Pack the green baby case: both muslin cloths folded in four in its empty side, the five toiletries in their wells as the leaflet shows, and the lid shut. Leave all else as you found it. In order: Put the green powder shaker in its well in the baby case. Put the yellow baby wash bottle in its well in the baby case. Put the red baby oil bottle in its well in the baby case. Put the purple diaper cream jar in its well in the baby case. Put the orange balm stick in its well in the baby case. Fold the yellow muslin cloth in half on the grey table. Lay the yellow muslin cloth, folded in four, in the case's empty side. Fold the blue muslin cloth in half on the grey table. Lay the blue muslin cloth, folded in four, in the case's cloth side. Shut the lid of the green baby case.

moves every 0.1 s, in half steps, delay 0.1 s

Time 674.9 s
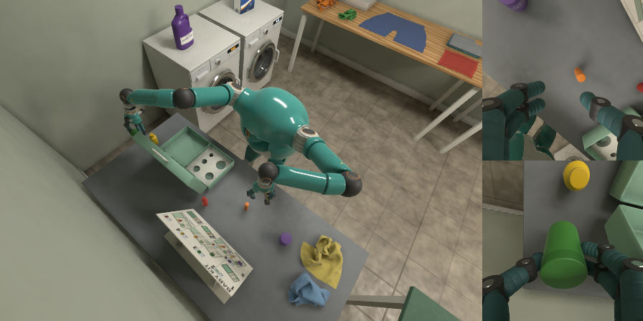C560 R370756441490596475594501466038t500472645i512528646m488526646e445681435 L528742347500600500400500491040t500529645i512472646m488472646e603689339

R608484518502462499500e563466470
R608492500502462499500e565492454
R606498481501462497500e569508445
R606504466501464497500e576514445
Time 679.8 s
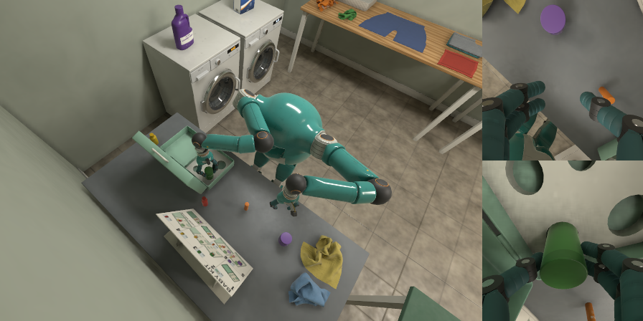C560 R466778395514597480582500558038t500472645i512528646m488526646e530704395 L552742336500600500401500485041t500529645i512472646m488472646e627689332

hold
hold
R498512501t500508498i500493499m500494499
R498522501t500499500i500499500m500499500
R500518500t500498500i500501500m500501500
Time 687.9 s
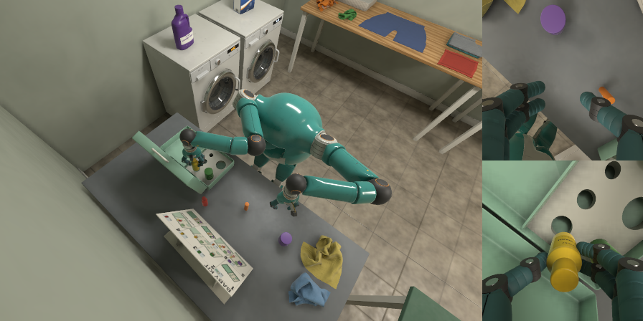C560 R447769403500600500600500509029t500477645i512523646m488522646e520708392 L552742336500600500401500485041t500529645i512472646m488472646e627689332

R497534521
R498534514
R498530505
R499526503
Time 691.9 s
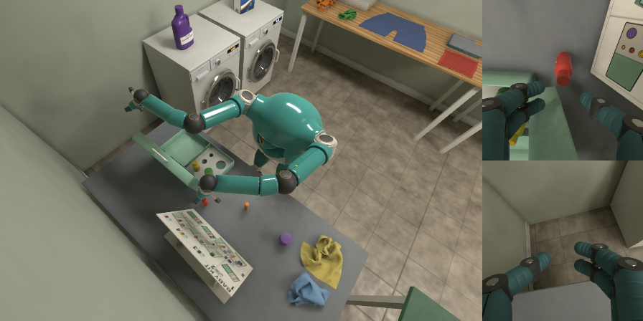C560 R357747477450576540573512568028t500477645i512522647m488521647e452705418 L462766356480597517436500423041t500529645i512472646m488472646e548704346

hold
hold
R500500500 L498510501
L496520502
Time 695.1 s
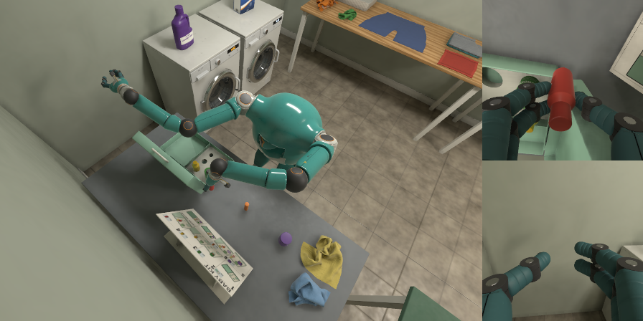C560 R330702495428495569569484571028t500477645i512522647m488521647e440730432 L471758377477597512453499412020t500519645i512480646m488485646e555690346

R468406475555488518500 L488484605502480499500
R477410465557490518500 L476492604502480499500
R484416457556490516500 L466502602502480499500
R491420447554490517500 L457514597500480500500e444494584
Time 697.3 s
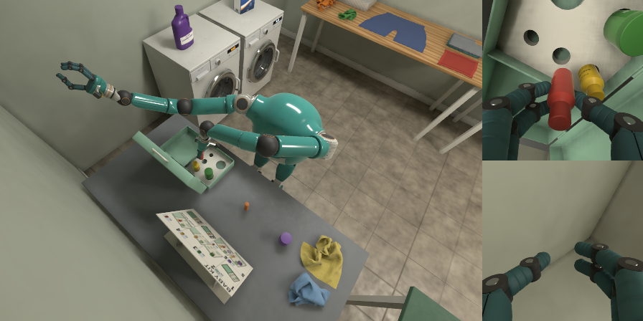C560 R330659440435426481566433534028t500477645i512522647m488521647e430737473 L453768419475597505483500401019t500519645i512480647m488485646e531693382

L510538502
L508540503
L505538502
L503532501t500490497i500511497m500506498
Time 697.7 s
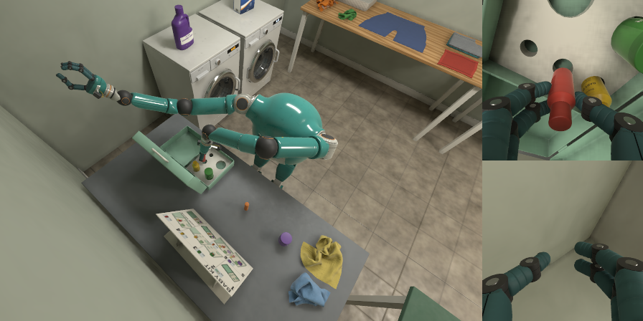C560 R330659440435426481566433534028t500477645i512522647m488521647e430737473 L454776420475597505483500401019t500519645i512480646m488485646e530696381

L500524500
L503524501t500489496
L502526504t500486495i500511497m500506498
L500522504t500484494i500512496m500506498
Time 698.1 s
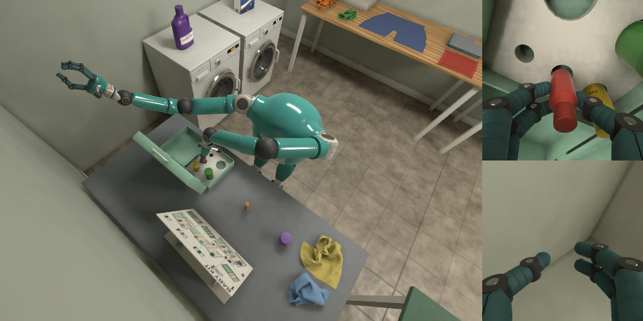C560 R330659439435426481566433534028t500477645i512522647m488521647e430737473 L455780419474597505484500401019t500521645i512480646m488488645e530697381

Lt500483494i500513496
Lm500503500
L498510505i500514496m500502500
hold
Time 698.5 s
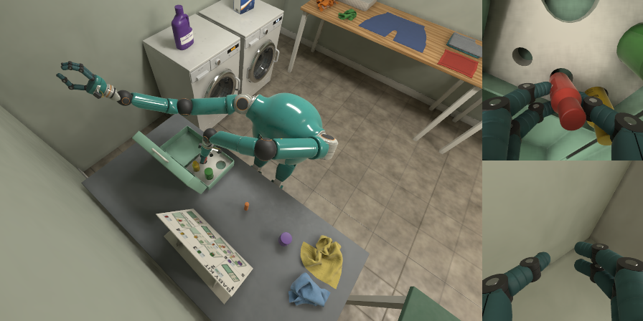C560 R330659439435426481566433534028t500477645i512522647m488521647e430737473 L455781419474597505483500401018t500520645i512480645m488490645e530697381

L500504504
L500498504
L499490503
L500484500
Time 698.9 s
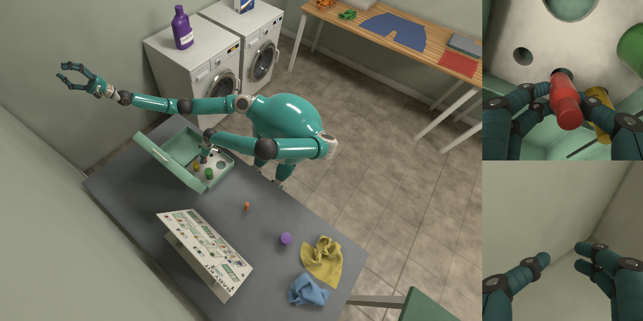C560 R330659440435426481566433534028t500477645i512522647m488521647e430737473 L455780419475597505483501401018t500519645i512479646m488489645e530697381

L501482497i500517494m500505498
L502484499
L500490500
hold
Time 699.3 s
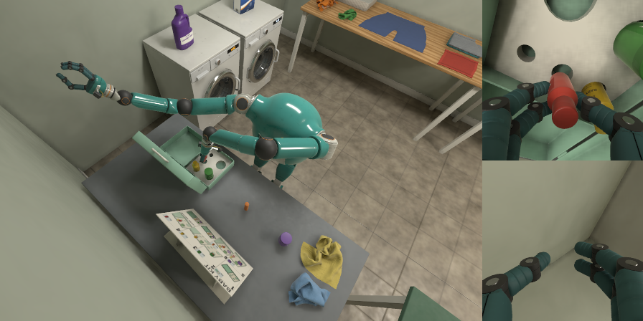C560 R330659440435426481566433534028t500477645i512522647m488521647e430737473 L455777419475597505483500401017t500518645i512478647m488488645e531695380

hold
hold
L498502501495500494500
L496502500491500485500
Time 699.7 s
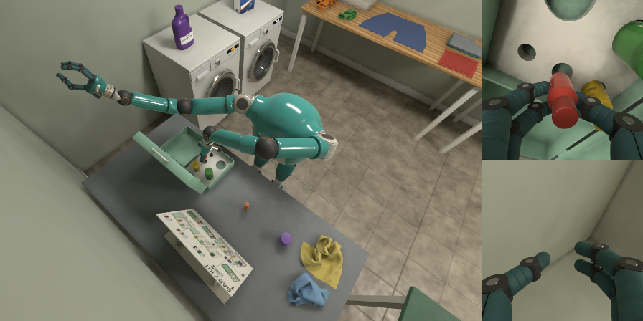C560 R330659439435426481566433534028t500477645i512522647m488521647e430737473 L455777419478598502483499401017t500518645i512478647m488488645e530696382

L495504503488500479500
L495504503487498477500
L495504503487498477500
L496504502489500481500
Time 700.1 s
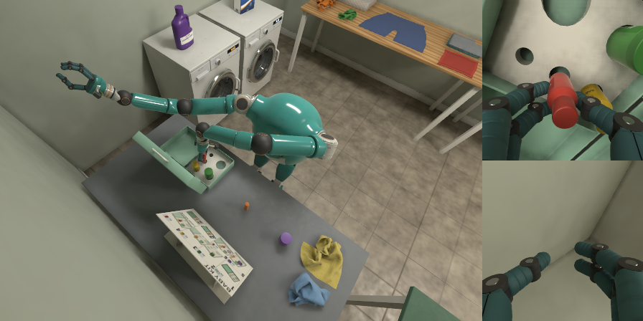C560 R330659440435426481566433534028t500477645i512522647m488521647e430737473 L454777419493600494483493402017t500518645i512478647m488488645e526704394

L499504503
hold
hold
hold
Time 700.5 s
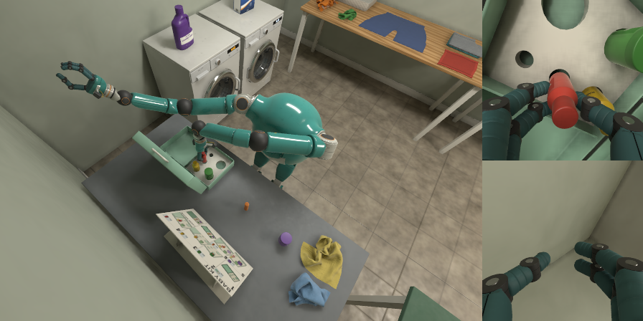C560 R330659439435426481566433534028t500477645i512522647m488521647e430737473 L454778419497600492483491402017t500518645i512478647m488488645e525707398

L499502498500494500500
L501506497499486498500
L502512499499484498500
L500514500500488500500
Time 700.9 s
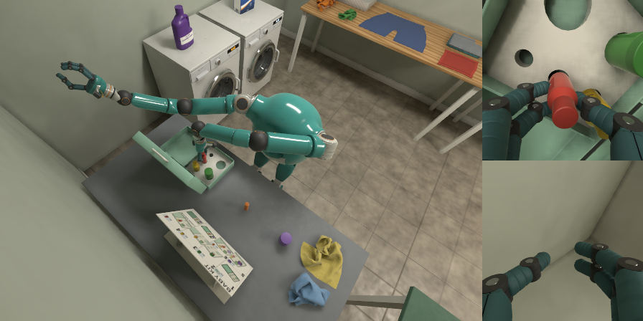C560 R330659440435426481566433534028t500477645i512522647m488521647e430737473 L454779419498600491490491401017t500518645i512478647m488488645e524708399

L499512498501490502500
L499510498500490500500
L500506500t500486495i500518493m500504499
hold
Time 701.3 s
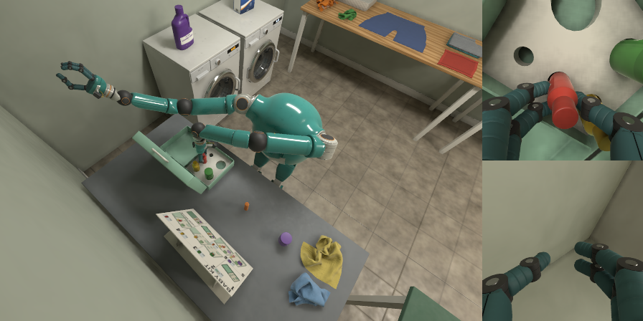C560 R330659440435426481566433534028t500477645i512522647m488521647e430737473 L454782419499600491497491400018t500518645i512478647m488488646e524710399

hold
L500500500
L500502500t500489496i500514495m500503499
L500512500t500496499i500505499m500501500
L500522500t500501500i500499500m500499500
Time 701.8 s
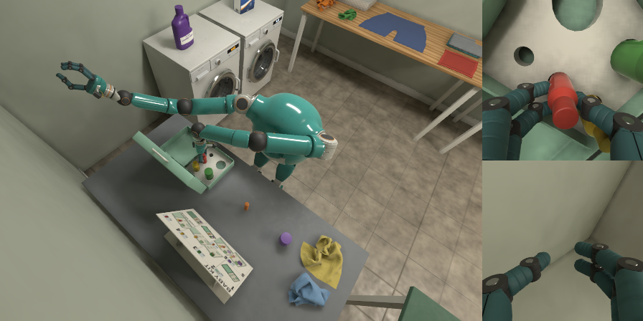C560 R330659440435426481566433534028t500477645i512522647m488521647e430737473 L454782419499600491497491400018t500518645i512478647m488488646e524710399

L500516500t500502500i500498500m500498500
Lt500503500i500497500m500496500
L502486499t500504500i500496500m500495500
L502470499t500505500m500489500
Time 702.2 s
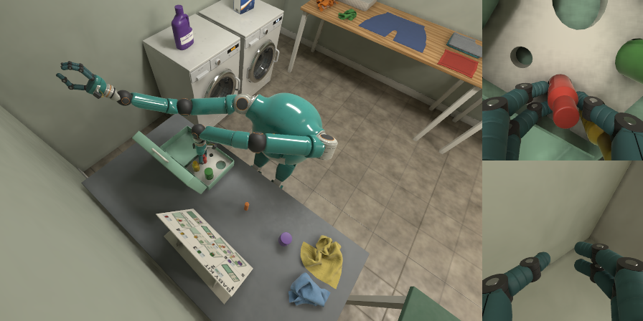C560 R330659440435426481566433534028t500477645i512522647m488521647e430737473 L454784419499600491497491400025t500522645i512475647m488485646e524711399

L500452500t500503500i500499500
R500500496503498501500 L502442499i500502500
R502504477513496500500 L508440489503500501500m500497501
R506508451525496502500 L519446480506498499500t500505500i500498500m500495501
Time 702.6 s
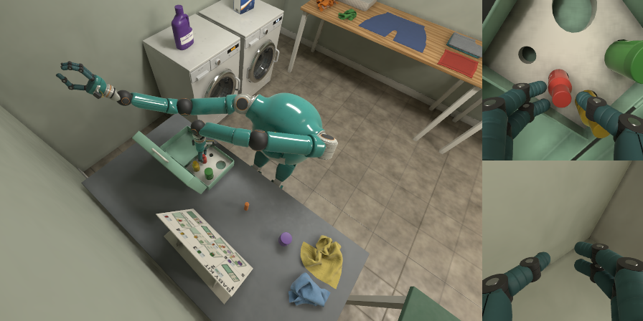C560 R330659438436427477566432532028t500477645i512522647m488521647e430736475 L455772418498600492496492400032t500525645i512475647m488476646e525703397

R514510421537494505500 L538456462510498498500t500513500i500488500m500487501
R519512405546492505500 L557472442510498498500t500517500i500484500m500483500
R528514394554490506500 L573484426508496498500
R536516388557490509500 L585494418506496499500
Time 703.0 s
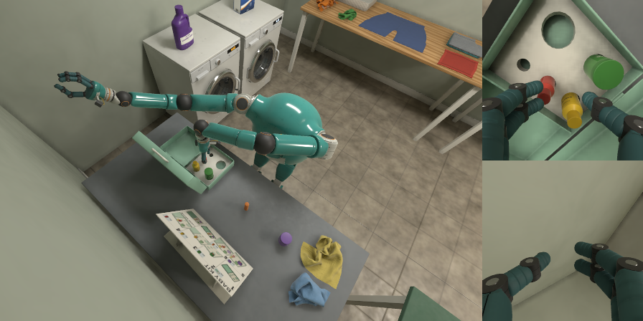C560 R334662417441436451568427513028t500477645i512522647m488521647e429728479 L466765407499600498499498400060t500539646i512462647m488462647e533691377

R546516390558488510500 L590502414
R555518390558486510500e505432511 L589504412501498497500e575462410
R561520399556484511500e507436506 L589504412501498497500e577468420
R566522405557484513500e510434502 L589506412501498497500e582476424
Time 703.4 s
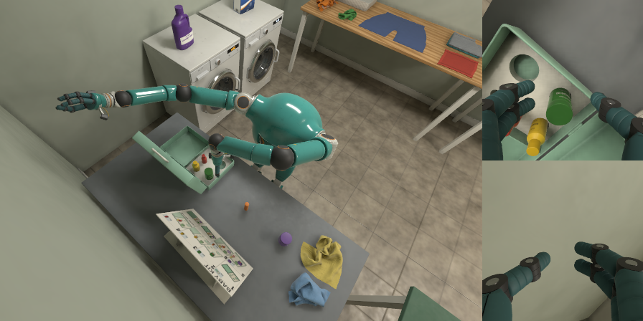C560 R344665396450455426573432492028t500477645i512522647m488521647e430714481 L483765390499600500500500400066t500542645i512459647m488459647e550682357

R566528420557486513500e513432505 L589508412501496497500
R569534435557488513500e515438508 L589506412
R566542453559490512500e518444516 L587506413500498500500
R565550469559490512500 L587506413500498500500
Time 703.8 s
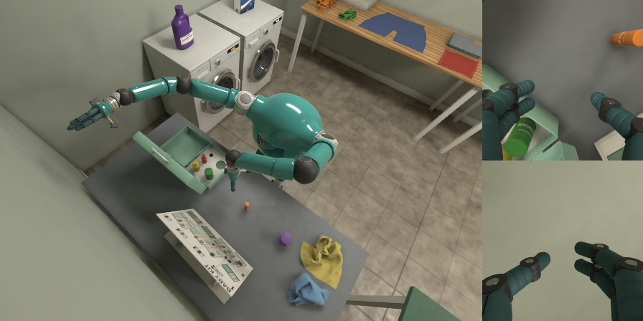C560 R359671379461485409581447474028t500477645i512522647m488521647e433701483 L502767371500600500502500400066t500542645i512459647m488459647e569680342

R566556489558490510500 L587506413499496498500
R567564502560490510500 L587508413
R564564519559492508500 L587506413499498498500
R564564532561494507500 L587506413499498498500e601512475
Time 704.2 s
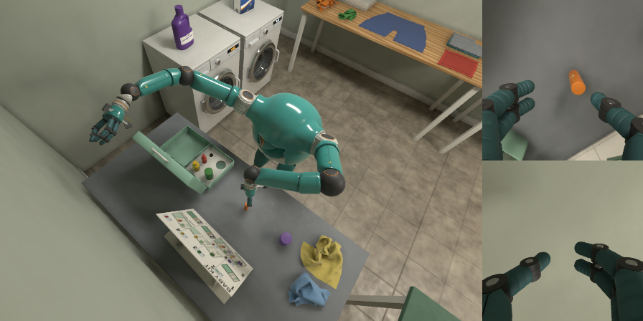C560 R375686378467527409587471460028t500477645i512522647m488521647e437694489 L524768350500600500505500400066t500542645i512459647m488459647e591681333

R561560549560496505500 L586506411500496500500e601514484
R560556562560498505500 L586506411500496500500e600520488
R557552575560498505500 L587508413e596526493
R555546580559496503500 L585506414499498498500e589522500
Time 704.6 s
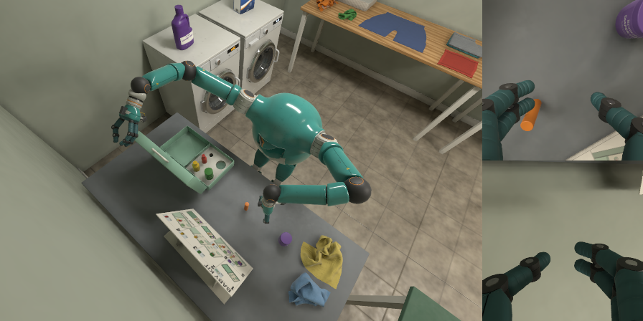C560 R387698390467558425588491454028t500477645i512522647m488521647e439693495 L541770333499600500507500400066t500542645i512459647m488459647e614686330

R554546583555490500500 L582506415499496498500e580522505
R557546584554482497500 L574506423e570522507
R558546581551474491500 L562506435e553516508
R558548577548468489500 L548504451500498500500
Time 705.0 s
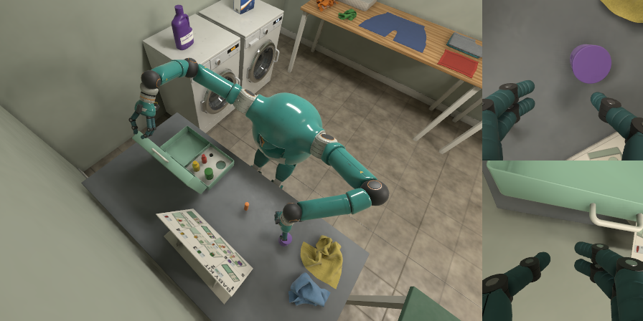C560 R400710411474585455593510465028t500477645i512522647m488521647e440694500 L559771314500600500509500400066t500542645i512459647m488459647e629690332

R558548572546464485500 L525500473
R557550570545462483500
R556548569543464484500 L500500500
R552546564542466485500
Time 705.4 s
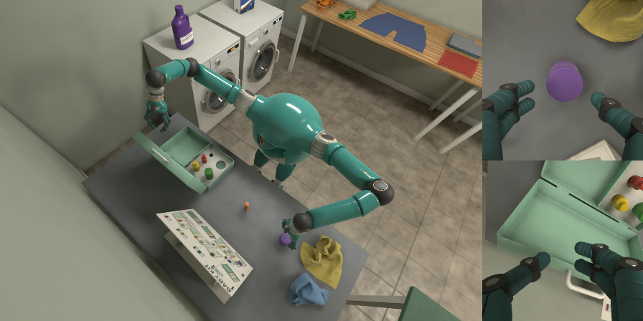C560 R413721427491598481599507493028t500477645i512522647m488521647e441696502 L563771310500600500510501400066t500542645i512459647m488459647e631691332

R544538552536472487500
R534528539526480490500
R519516522514488493500
hold
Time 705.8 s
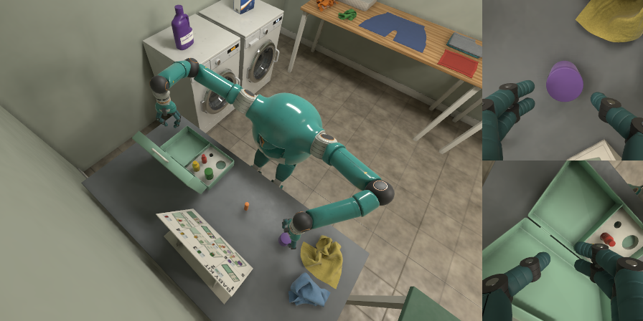C560 R420727436499600499600501508028t500477645i512522647m488521647e441697503 L563771310500600500510500400066t500542645i512459647m488459647e631691332

hold
hold
hold
L499510498
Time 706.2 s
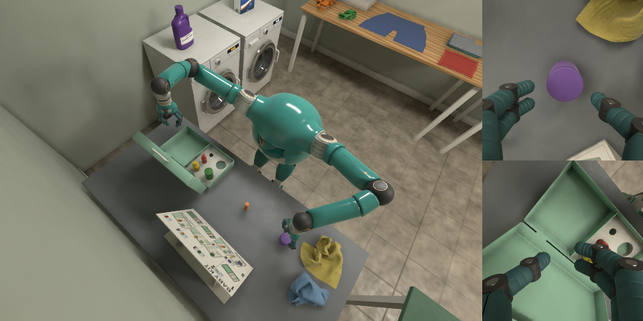C560 R420727436500600500600500510028t500477645i512522647m488521647e441697503 L563772310500600500510500400066t500542645i512459647m488459647e631691332

L499522498
L498534496
L499542498
L499544498
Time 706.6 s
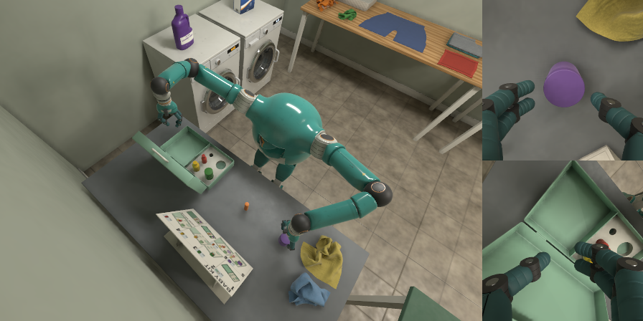C560 R420727436500600500600500509028t500477645i512522647m488521647e441697503 L562778310500600500510500400066t500542645i512459647m488459647e630693331

L500540500t500496500i500504500m500504500
L500530500t500495500i500505500m500505500
L500522500t500495500
Lt500495500i500505500m500505500
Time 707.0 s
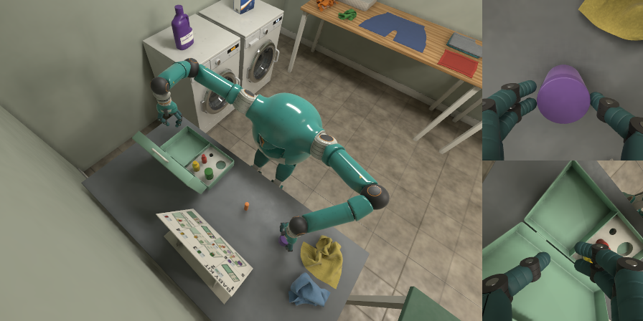C560 R420727436500600500600500509028t500477645i512522647m488521647e441697503 L562785310500600500510500400058t500538646i512463647m488463647e628695329

L500504500t500495500i500505500m500505500
Lt500499500i500506500m500505500
Lt500501500i500506500m500505500
Li500501500m500505500
Lm500505500
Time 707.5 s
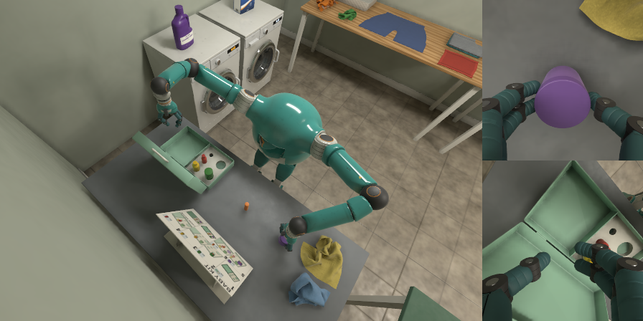C560 R420727436500600500600500509028t500477645i512522647m488521647e441697503 L562786310500600500510500400052t500537646i512468647m488469647e628695329

Lm500505500
Lt500496499i500504499m500502499
L500496500t500489498i500509498m500506498
L500480500t500483496i500514497m500511497
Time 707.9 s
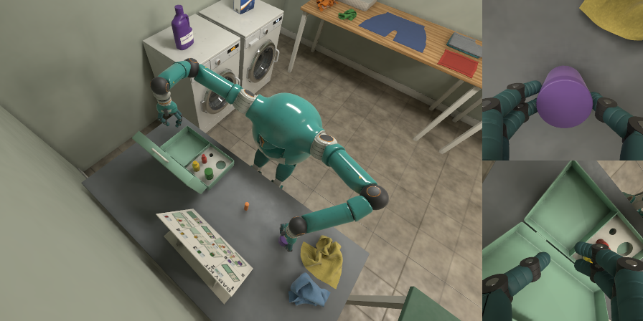C560 R420727436500600500600500509028t500477645i512522647m488521647e441697503 L562785310500600500510500400049t500536645i512469647m488471646e628695329

L500460500t500482496m500512497
L499442503i500514497m500513497
L494432507e508478512
L484436523e496472511
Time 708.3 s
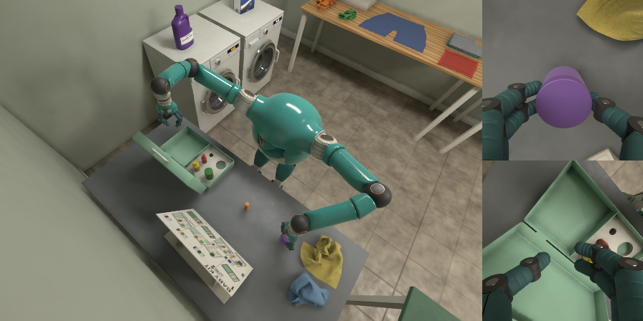C560 R420727436500600500600500509028t500477645i512522647m488521647e441696503 L562772311499600500510500400048t500535645i512469647m488471646e630692331

L471446538
L457462558
L444476575
L436486585
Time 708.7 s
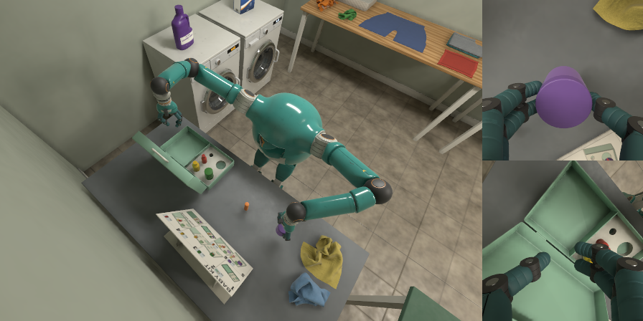C560 R420727436500600500600500509028t500477645i512522647m488521647e441696503 L553765322500600500510500400048t500535645i512469647m488471646e625687332

L433488587e429470500
L433490587500500500500e423466505
L433490589
L433490589500500500500
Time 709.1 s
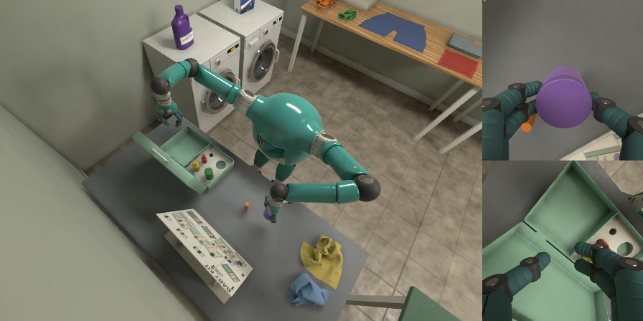C560 R420727436500600500600500509028t500477645i512522647m488521647e441697503 L538763341500600500510500400048t500535645i512469647m488471646e609680333

L433492587
L430492586
L429492584e408478530
L428494587e407480537
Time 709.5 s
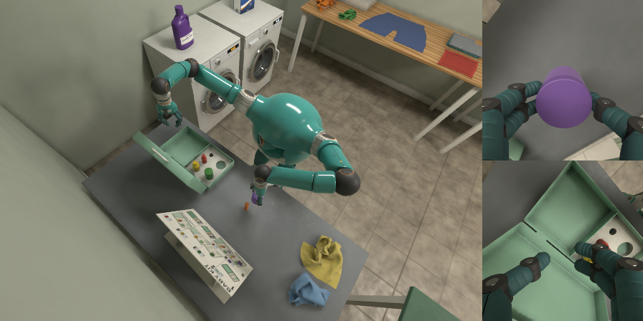C560 R420727436500600500600500509028t500477645i512522647m488521647e441697503 L523762360500600500510500400048t500535645i512469647m488471646e589676337

L428496587e407486542
L427498585
L426498583
L426500583
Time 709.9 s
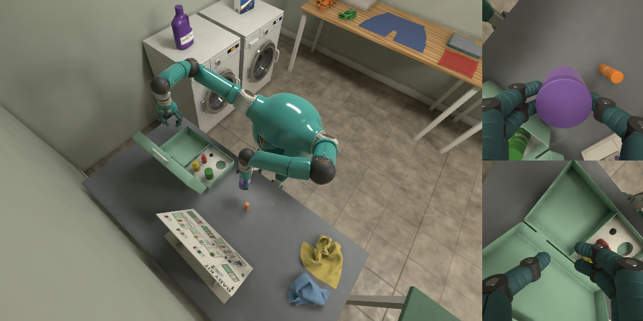C560 R420727436500600500600500509028t500477645i512522647m488521647e441696503 L505761381501600500510500400048t500535645i512469647m488471646e569674347

L426502581
L425506580
L425510580
L423512576
